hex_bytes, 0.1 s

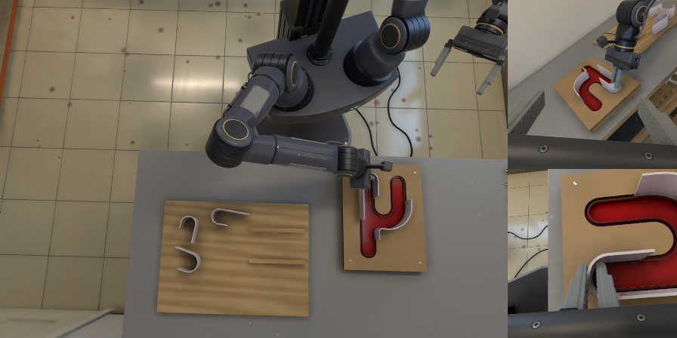R 358 1108 203, 56 83 -1, -3 1 -100, 9. L 515 864 401, -44 41 -80, -69 42 60, 110. Base. Camera 1181, 0 98 19, 100 0 0

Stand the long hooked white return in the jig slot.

8017F48018007EA7FFFFF800800800800800800000800800800
